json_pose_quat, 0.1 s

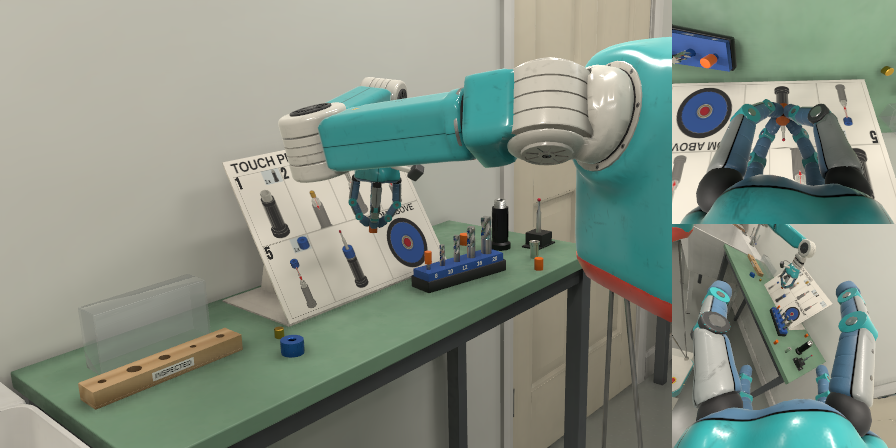R 378 -257 309, 16 97 -17, 97 -19 -14, 126, tips 0 -73 123, 72 0 123, 0 72 123, -72 0 123. L 517 355 147, 7 9 -99, -97 26 -4, 8, tips 0 9 122, 10 0 122, 0 -13 124, -11 0 122. Base. Camera -744 698 493, 94 -21 -26, -23 -97 -6
{"right": {"position": [0.378, -0.257, 0.309], "rotation": [0.450, -0.618, -0.452, -0.460], "gripper": 0.126, "thumb": [0.000, -0.073, 0.123], "index": [0.072, 0.000, 0.123], "middle": [0.000, 0.072, 0.123], "ring": [-0.072, 0.000, 0.123]}, "left": {"position": [0.517, 0.355, 0.147], "rotation": [0.056, -0.610, 0.791, 0.016], "gripper": 0.008, "thumb": [0.000, 0.009, 0.122], "index": [0.010, 0.000, 0.122], "middle": [0.000, -0.013, 0.124], "ring": [-0.011, 0.000, 0.122]}, "base": [0.000, 0.000, 0.000]}

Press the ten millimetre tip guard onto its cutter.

{"right": {"position": [0.378, -0.258, 0.309], "rotation": [0.450, -0.617, -0.452, -0.461]}, "left": {"position": [0.530, 0.302, 0.144], "rotation": [0.050, -0.610, 0.791, 0.015], "gripper": 0.000, "thumb": [0.000, -0.015, 0.105], "index": [-0.022, -0.002, 0.094], "middle": [0.000, 0.025, 0.092], "ring": [0.020, -0.002, 0.097]}}
